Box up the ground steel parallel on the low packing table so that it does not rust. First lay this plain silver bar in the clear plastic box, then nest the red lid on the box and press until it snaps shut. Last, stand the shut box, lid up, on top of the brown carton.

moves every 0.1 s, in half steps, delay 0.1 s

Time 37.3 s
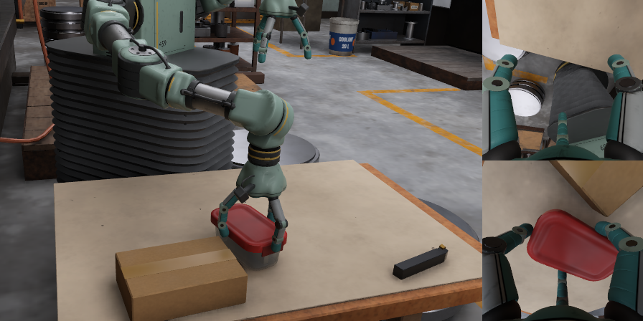C522 R514627479499600500444500583104t500442647i554528647m446529647e452558512 L523559584500600500456500410142t500582647i571459647m429459647e536504654

Ri473487498
Ri473488498m527488498
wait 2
R496472501500504500500
R494442500500508500500
R489400495500512500500
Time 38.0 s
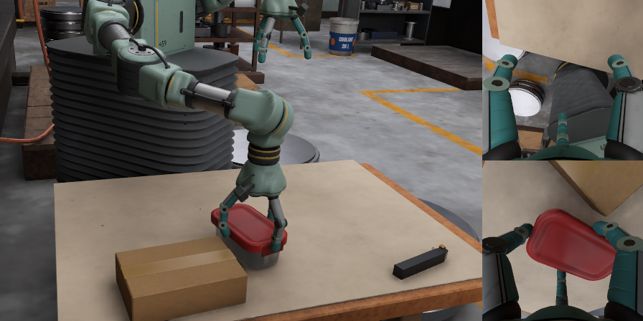C522 R514625479499600500446500584103t500442647i554528647m446528647e451557511 L523559584500600500456500410142t500582647i571459647m429459647e536504654

R480372490500520500500
R465382477500538500500
R451412467501560498500
R438452457502576501500
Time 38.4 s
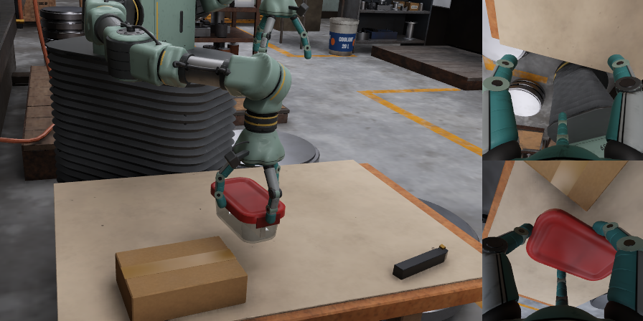C522 R509608476500600499461501592103t500442647i553528647m446528647e446548508 L523559584500600500456500410142t500582647i571459647m429459647e536504654

R431476450502584501500
R426492447502588501500
R423498444500590500500
R421500443500590500500
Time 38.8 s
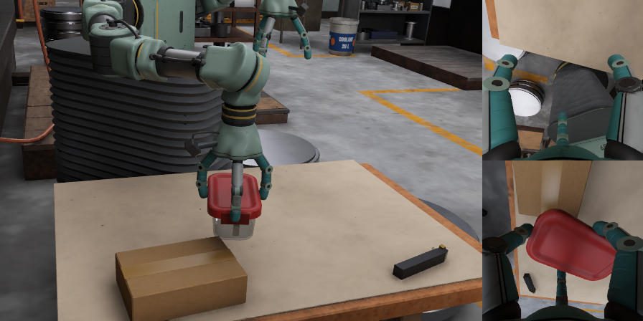C522 R498606467500600500507500600103t500442647i553528647m446528647e439547506 L523559584500600500456500410142t500582647i571459647m429459647e536504654

R421500443500590500500i473489498
R421500443500590500500
R423502444500590500500
R421502441500590500500
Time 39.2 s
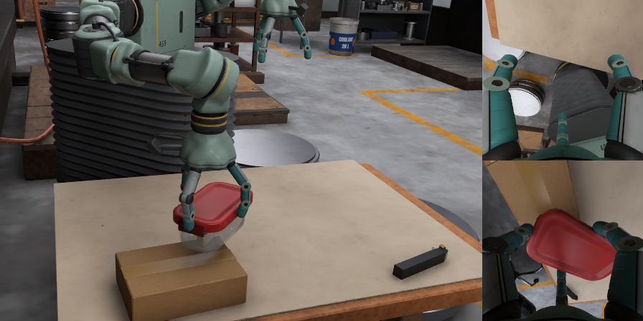C522 R486607457500600500554500584103t500442647i553528647m446528647e433548504 L523559584500600500456500410142t500582647i571459647m429459647e536504654

R423502444500588500500
R426500447500584500500
R435498453500574500500
R455498470500552500500
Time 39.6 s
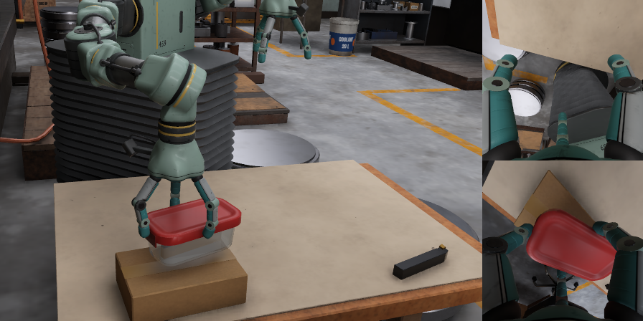C522 R474608448500600500586500550103t500442647i553528647m446528647e431549504 L523559584500600500456500410142t500582647i571459647m429459647e536504654

R475496486
hold
hold
hold
